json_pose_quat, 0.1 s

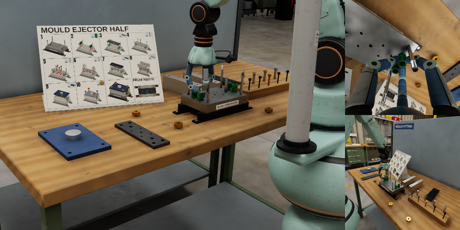R 387 88 994, -1 -1 -100, -4 100 -1, 17, tips 0 -16 146, 14 8 146, -15 8 146. Base. Camera -540 973 1380, 72 -60 -35, -63 -78 4
{"arm": {"position": [0.387, 0.088, 0.994], "rotation": [0.004, 0.021, -1.000, 0.003], "gripper": 0.017, "thumb": [0.000, -0.016, 0.146], "index": [0.014, 0.008, 0.146], "middle": [-0.015, 0.008, 0.146]}, "base": [0.000, 0.000, 0.000]}

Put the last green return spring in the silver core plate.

{"arm": {"position": [0.386, 0.088, 0.991], "gripper": 0.002, "thumb": [0.000, -0.008, 0.143], "index": [0.005, 0.004, 0.141], "middle": [-0.006, 0.001, 0.141]}}
